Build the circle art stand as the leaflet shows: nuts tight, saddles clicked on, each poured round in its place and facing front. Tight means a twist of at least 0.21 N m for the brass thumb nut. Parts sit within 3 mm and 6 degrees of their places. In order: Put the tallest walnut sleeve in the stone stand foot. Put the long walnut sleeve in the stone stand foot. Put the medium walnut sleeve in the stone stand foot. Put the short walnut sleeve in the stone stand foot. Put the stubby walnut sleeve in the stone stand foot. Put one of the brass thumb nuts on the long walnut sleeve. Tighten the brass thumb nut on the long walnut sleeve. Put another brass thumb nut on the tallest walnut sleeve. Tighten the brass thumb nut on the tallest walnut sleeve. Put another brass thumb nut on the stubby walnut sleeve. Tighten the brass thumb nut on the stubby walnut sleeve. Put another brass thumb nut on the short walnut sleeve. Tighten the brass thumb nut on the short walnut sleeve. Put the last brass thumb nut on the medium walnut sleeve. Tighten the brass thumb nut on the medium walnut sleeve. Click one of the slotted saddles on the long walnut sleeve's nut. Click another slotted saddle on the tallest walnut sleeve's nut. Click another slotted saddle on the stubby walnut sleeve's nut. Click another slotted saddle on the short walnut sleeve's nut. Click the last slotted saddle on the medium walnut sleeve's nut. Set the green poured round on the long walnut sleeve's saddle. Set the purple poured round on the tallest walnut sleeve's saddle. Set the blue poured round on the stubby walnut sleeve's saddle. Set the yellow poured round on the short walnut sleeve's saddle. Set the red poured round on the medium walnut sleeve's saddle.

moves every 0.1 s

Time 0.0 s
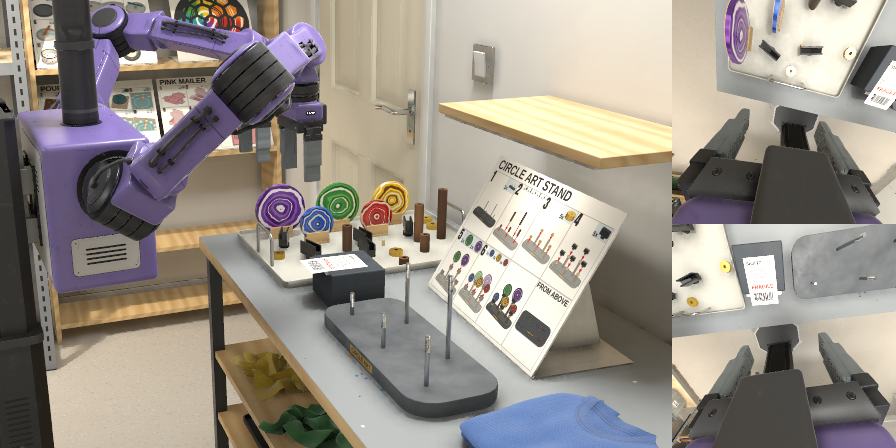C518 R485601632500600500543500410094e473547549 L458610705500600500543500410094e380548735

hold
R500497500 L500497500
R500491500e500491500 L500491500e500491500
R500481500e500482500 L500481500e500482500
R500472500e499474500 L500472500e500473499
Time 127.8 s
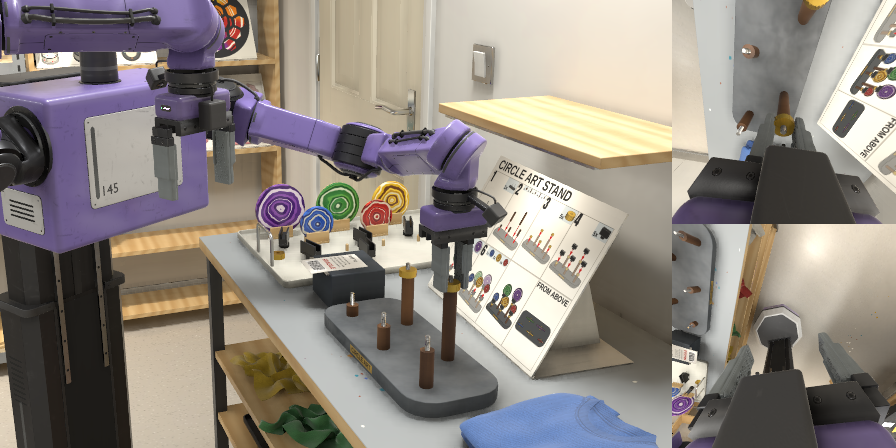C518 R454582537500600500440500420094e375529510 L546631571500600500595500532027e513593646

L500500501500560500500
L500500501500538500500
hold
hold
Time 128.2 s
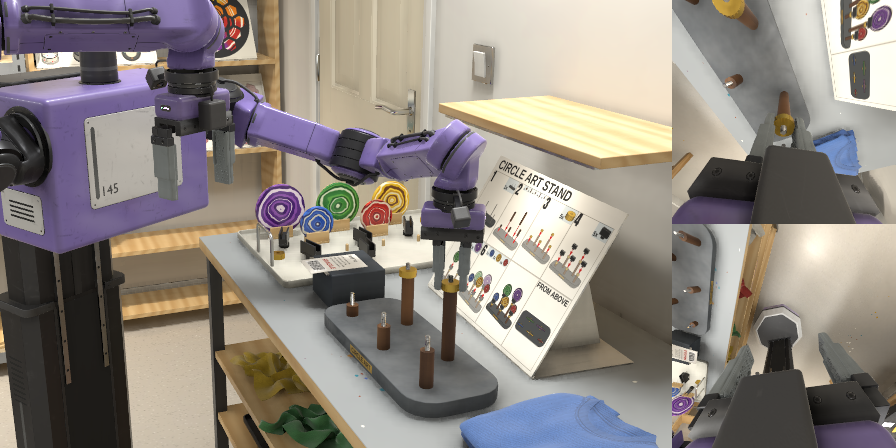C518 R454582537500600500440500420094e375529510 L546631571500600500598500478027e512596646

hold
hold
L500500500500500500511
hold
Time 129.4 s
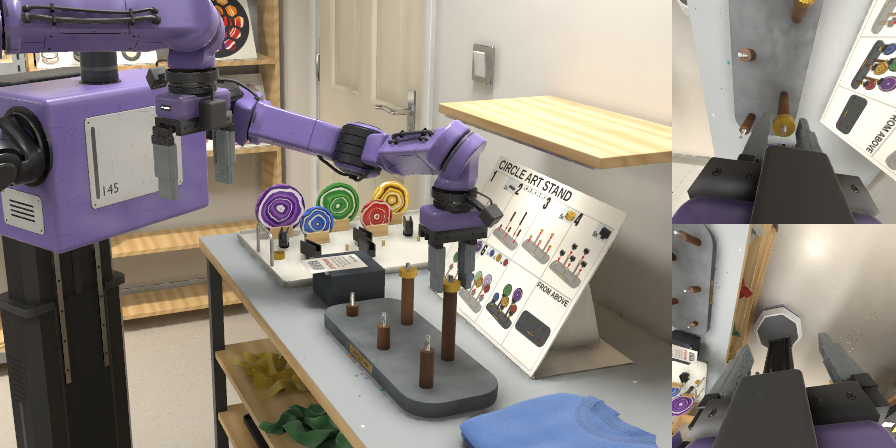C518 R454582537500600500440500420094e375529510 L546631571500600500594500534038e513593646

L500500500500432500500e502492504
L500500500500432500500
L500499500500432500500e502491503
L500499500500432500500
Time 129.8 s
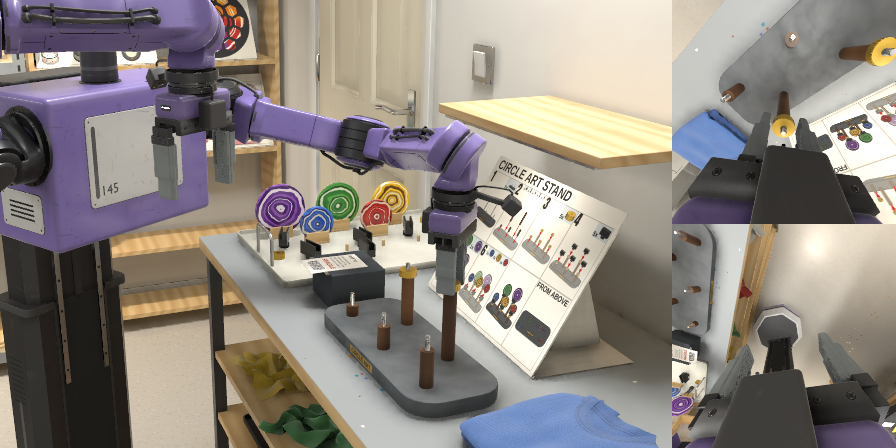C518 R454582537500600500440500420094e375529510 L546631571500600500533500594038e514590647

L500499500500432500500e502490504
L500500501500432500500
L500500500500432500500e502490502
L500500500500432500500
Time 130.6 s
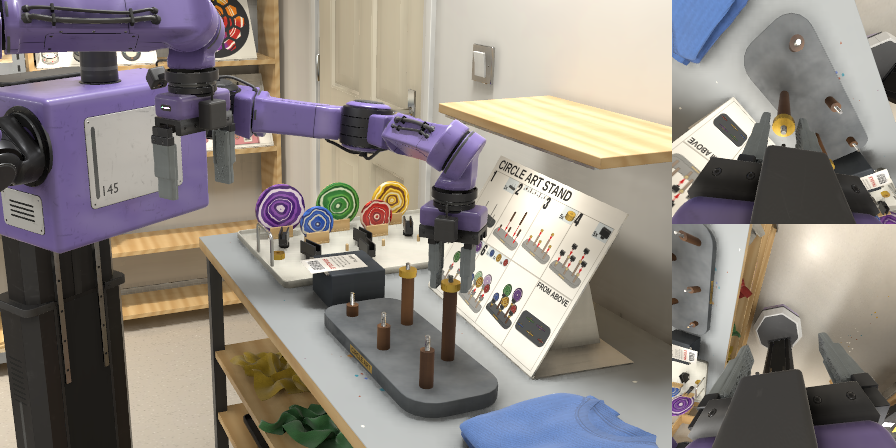C518 R454582537500600500440500420094e375529510 L546631571500600500406500533038e515582649

L500500501500432500500e501490501
L500499500500432500500
L499500500500432500500e500490502
L500500500500432500500
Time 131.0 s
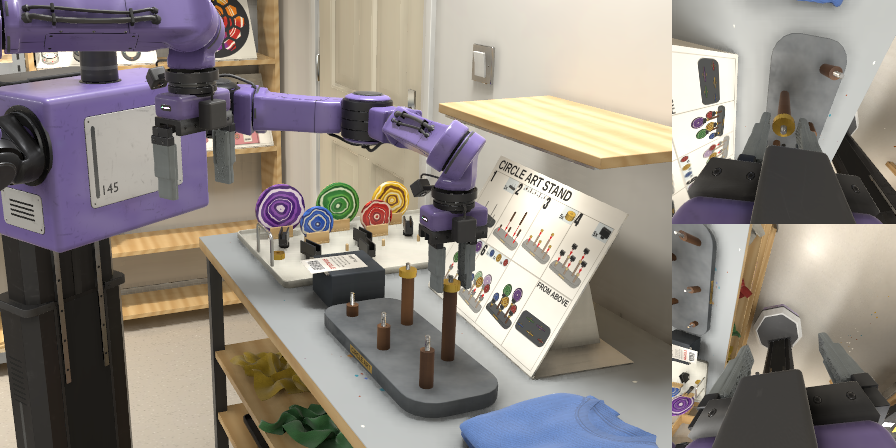C518 R454582537500600500440500420094e375529510 L546631571500600500410500457038e515578649

L500500500500432500500e501491501
L500500500500432500500
L499500500499435500500
L500499500500454500500e499492502
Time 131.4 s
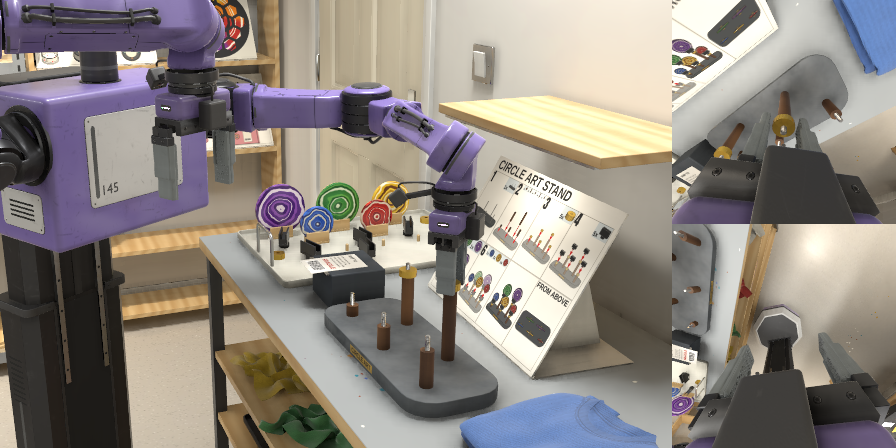C518 R454582537500600500440500420094e375529510 L546632571500600500465500406038e515575649

L500499500499475500500
hold
L500499500500498500492
hold
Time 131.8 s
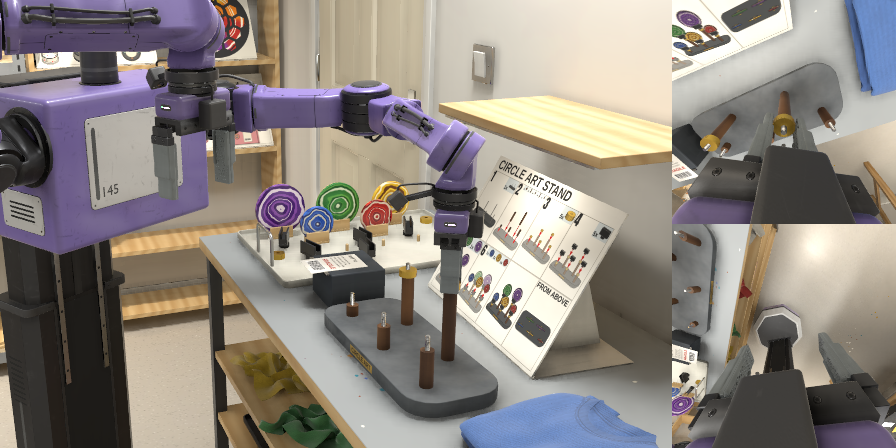C518 R454582537500600500440500420094e375529510 L546631571500600500478500402030e515574650

L500500500500500500492
hold
L500500500500504500500
L500500500500521500500
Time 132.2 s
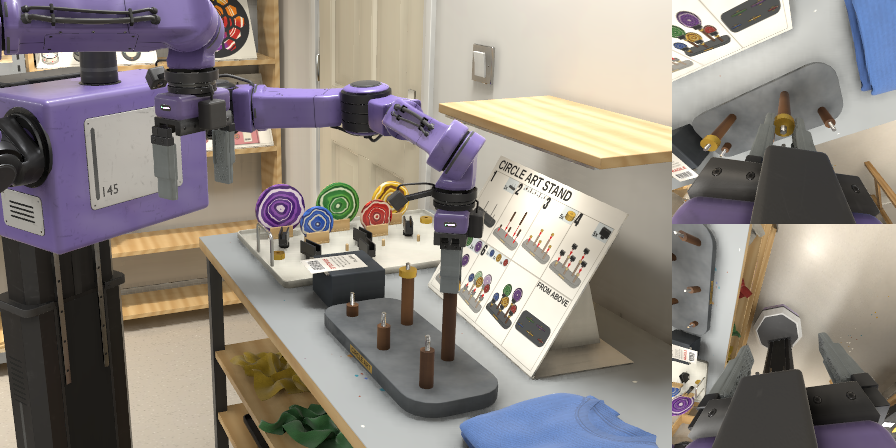C518 R454582537500600500440500420094e375529510 L546631571500600500477500403027e515574649

L500500500500541500492e501508500
L500500500500556500500
L500500500500562500500e500511500
L500500500500563500500
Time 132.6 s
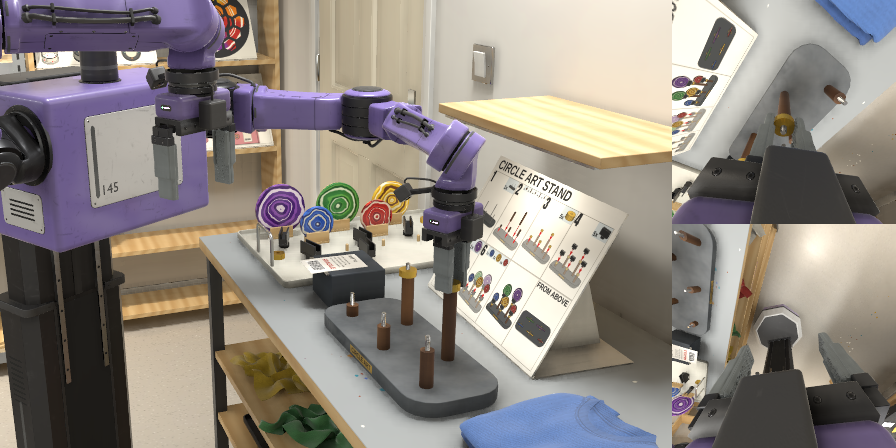C518 R454582537500600500440500420094e375528510 L546631571500600500431500428027e515576650

L500500500500564500500e499513501
L500500500500564500500
L500500500500564500500e499513500
L500500500500564500500
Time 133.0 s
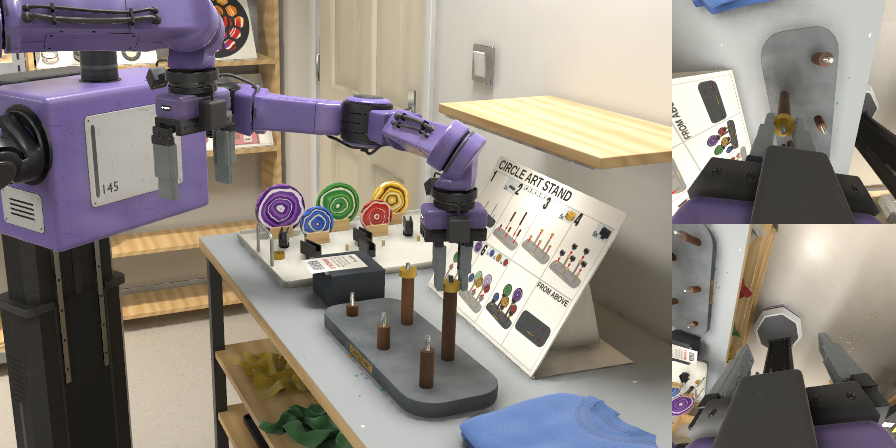C518 R454582537500600500440500420094e375528509 L546631571500600500400500502027e515580649

L500500500500564500500e499512499
L500500500500564500500
L500500500500564500500e498512499
L500500500500564500500
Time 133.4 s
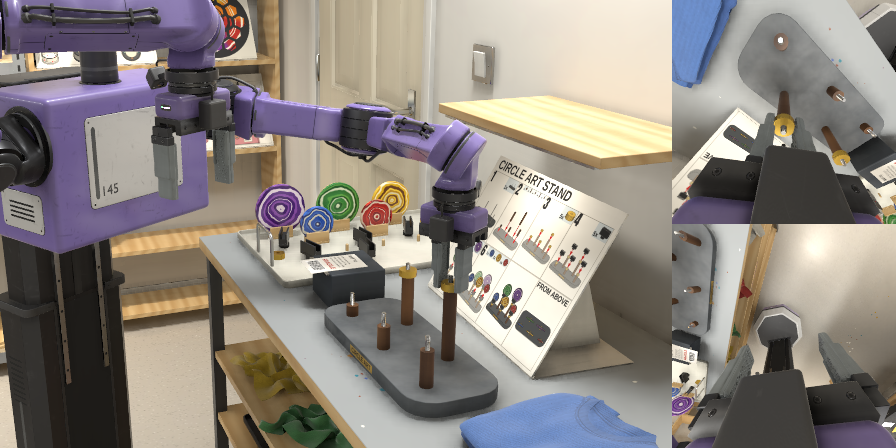C518 R454582537500600500440500420094e375529510 L546631571500600500428500569027e515584649

L500500500500562500500e498512498
L500500500500552500500
L500500500500540500500
L500500500500531500500
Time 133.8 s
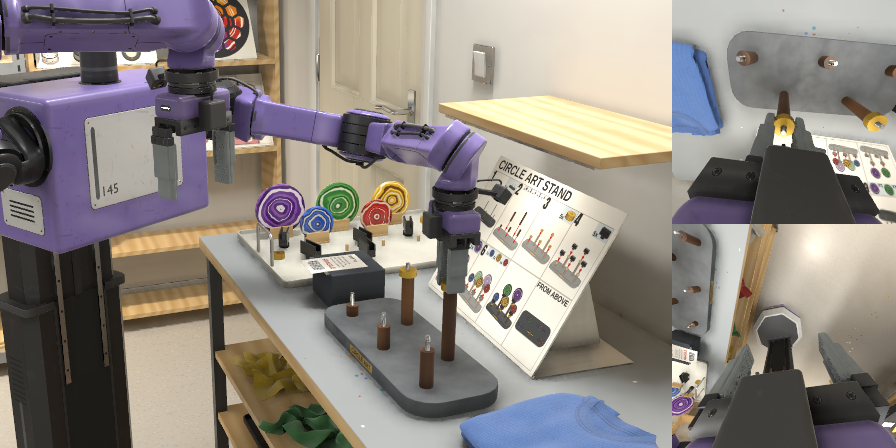C518 R454582537500600500440500420094e375529510 L546632571500600500477500597027e514587648

L500500500500526500500
L500500500500519500500
hold
hold
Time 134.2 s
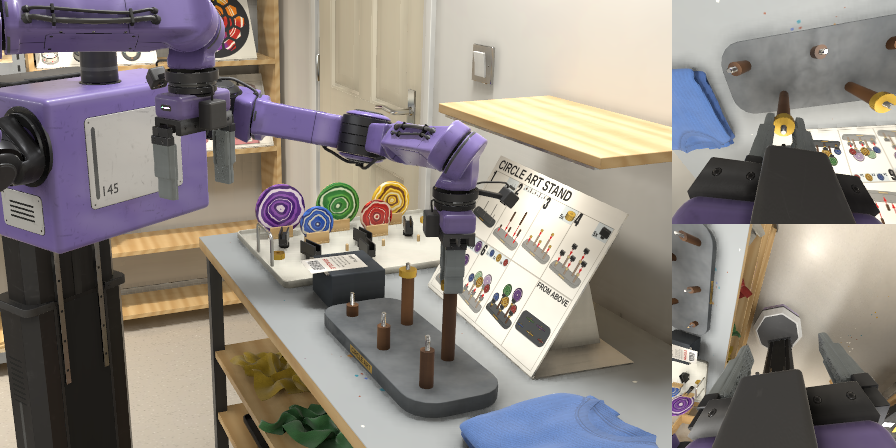C518 R454582537500600500440500420094e375529510 L546632571500600500495500600028e514587648

hold
hold
L499500501500501500510
hold
hold
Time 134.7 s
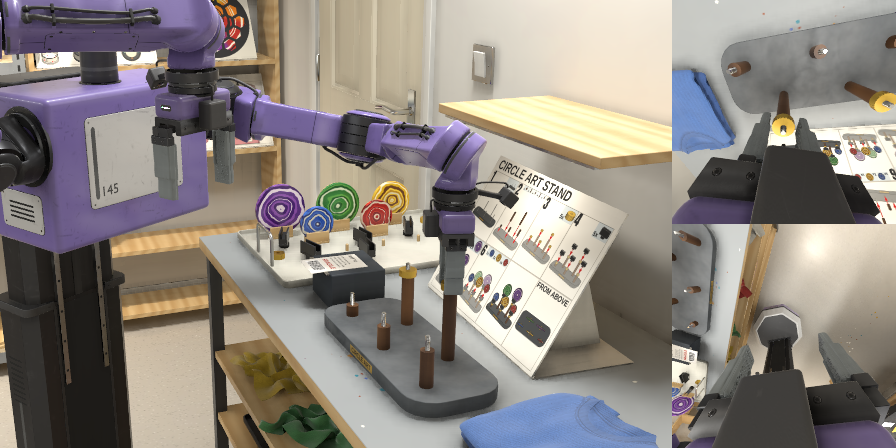C518 R454582537500600500440500420094e375529510 L546632572500600500496500600038e514587648

L500500500
hold
hold
L500487500e500497499
L499474504500498500500e501492503
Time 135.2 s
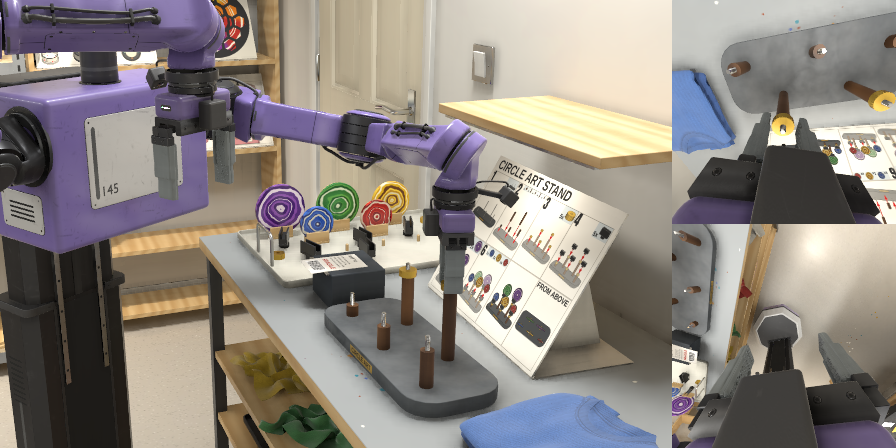C518 R454582537500600500440500420094e375529510 L546630572500600500496500600038e514587648

L493467522500489500500
L485471545500478501500
L479481565500469501500
L476491575500464502503e498490582
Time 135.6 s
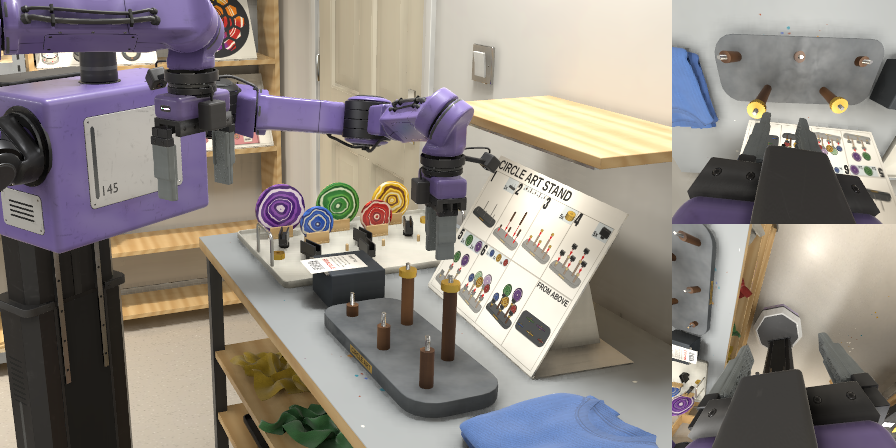C518 R454582537500600500440500420094e375529510 L542621586500600499473501596040e516582661

L474499579500463502500e490491584
L474503579500462503500e482495581
L473504578500462503500
L473505578500461503500
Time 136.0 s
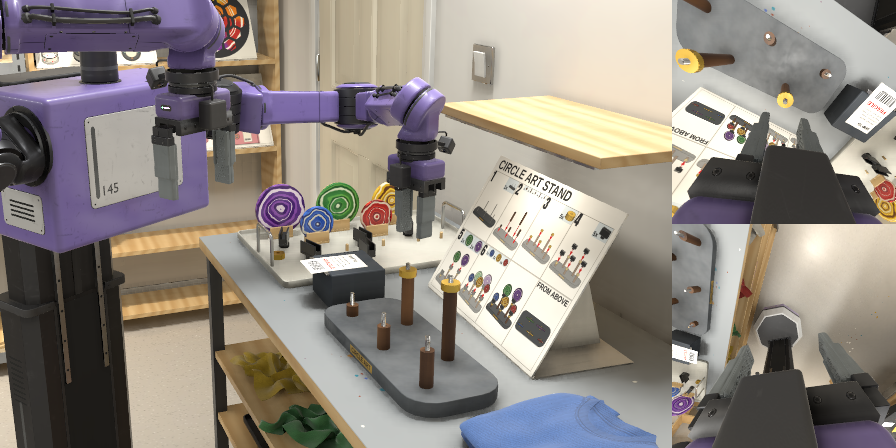C518 R454582537500600500440500420094e375529510 L533621611499600498435502576041e512580689

L473505578500461503500
L474505579499461502500
L474505578499462502500
L474505578499462502500
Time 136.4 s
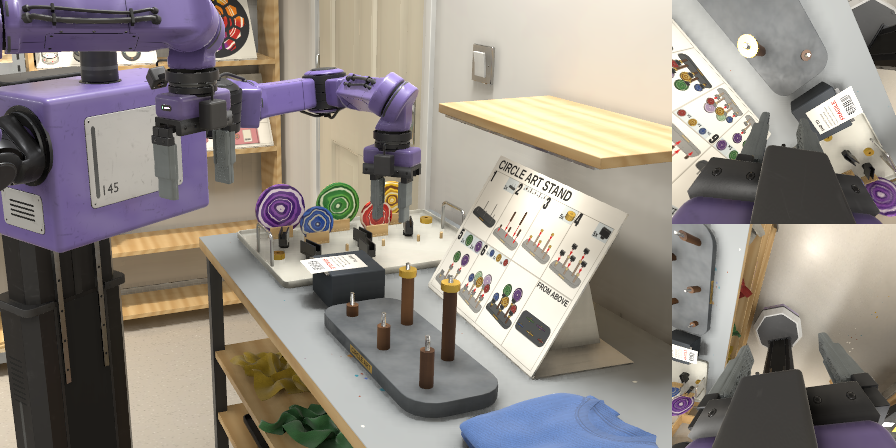C518 R454582537500600500440500420094e375529510 L526623634500600496411502545041e495576714

L475505578499461502500
L477504579499461502503
L481505580499460501500e412486537
L485505581499460501500e412488527
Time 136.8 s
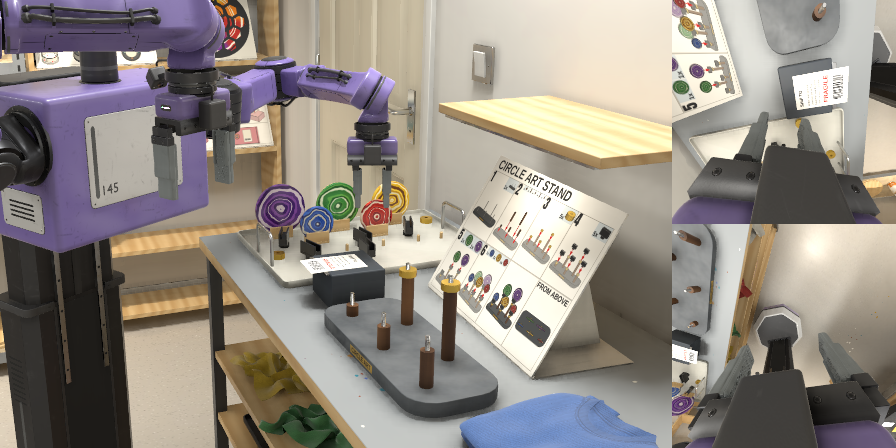C518 R454582537500600500440500420094e375529510 L518624663501600493400501497044e469573731

L489505582499460501500
L494504582499460501500
L499505582499459500500
L504505583500459500500
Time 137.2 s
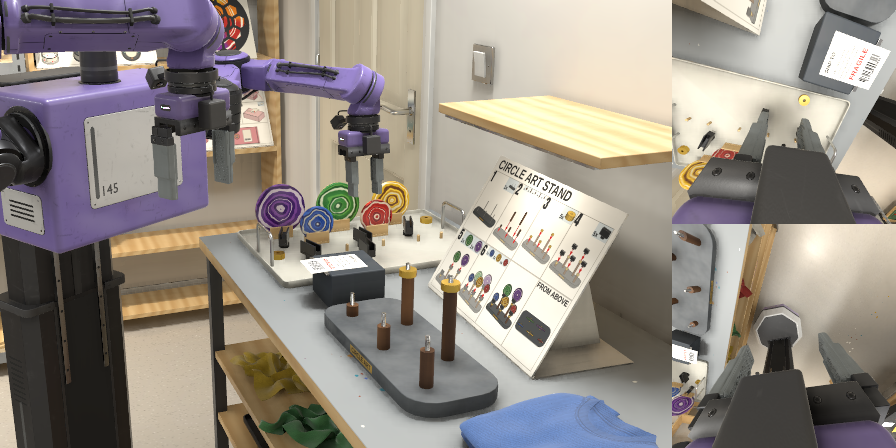C518 R454582537500600500440500420094e375529510 L516626690504600492412500452044e443570735

L510505583500459500500
L515505582500459500500
L521505580500460499500e495498499
L526505579500460499500e505501501
